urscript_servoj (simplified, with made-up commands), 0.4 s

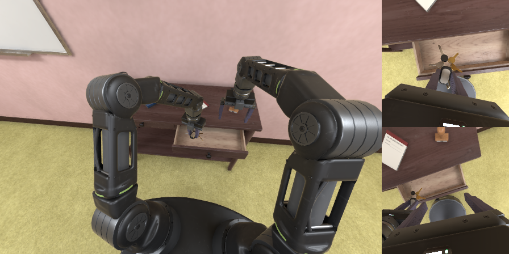R joints -37 34 -26 84 -5 69 16, 546 -91 960, 0 0 -100, 0 -100 0, 110. L joints -11 38 3 103 -31 46 21, 519 92 811, 5 -1 -100, -26 -97 0, 31. Torso joints 502. Camera 46 14 1503, 60 12 -79, 19 -98 0
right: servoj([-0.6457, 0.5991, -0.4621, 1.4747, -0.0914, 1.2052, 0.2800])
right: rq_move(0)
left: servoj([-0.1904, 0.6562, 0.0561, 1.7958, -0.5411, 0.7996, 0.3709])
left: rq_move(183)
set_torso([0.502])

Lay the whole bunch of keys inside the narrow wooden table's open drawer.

left: servoj([-0.1555, 0.8397, 0.0201, 1.6846, -0.5721, 0.7022, 0.3580])
left: rq_move(254)
